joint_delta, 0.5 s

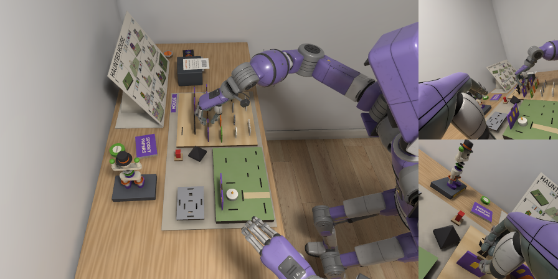R joints 125 49 -81 90 65 -68 40, 660 -228 100, 6 0 -100, 100 6 6, 14, tips 15 32 124, 23 61 125, 6 61 125, -10 40 66. L joints 111 82 -56 105 134 -54 -19, 498 248 230, 12 -56 -82, -70 53 -47, 96, tips 15 12 123, 21 -106 124, 4 -106 125, -13 -107 122. Torso joints 314. Base. Camera 629 485 887, 2 -62 -78, -100 -4 0

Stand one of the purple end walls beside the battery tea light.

R479503500500490523501497t500502500i500498500m500498500r500500500 L500500500500500500500500 B500500500
